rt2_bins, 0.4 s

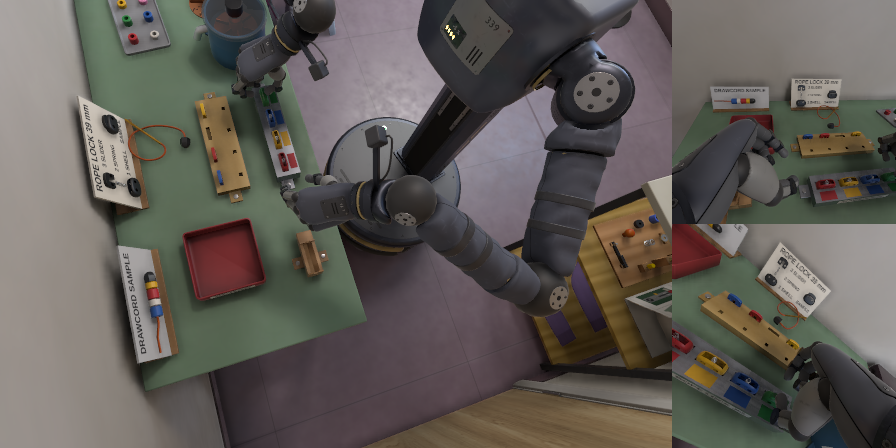R 469 -174 52, 0 0 -100, 96 -28 0, 9, tips 17 30 108, 17 65 108, 6 43 74, -10 40 66, -21 39 60. L 526 61 133, -7 -64 -77, -99 11 1, 16, tips 15 -26 124, 15 -69 126, 6 -44 74, -10 -40 66, -21 -39 59. Base. Camera 708 272 812, -28 -16 -95, -82 55 15

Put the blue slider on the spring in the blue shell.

0 185 167 126 128 128 128 236 128 130 127 128 124 128 128 128 128 128 128 128 128 128 128 128 128 128 128 128 128 214 128 128 128 128 128 128 128 128 128 128 128 128 128 128 128 128 128 128
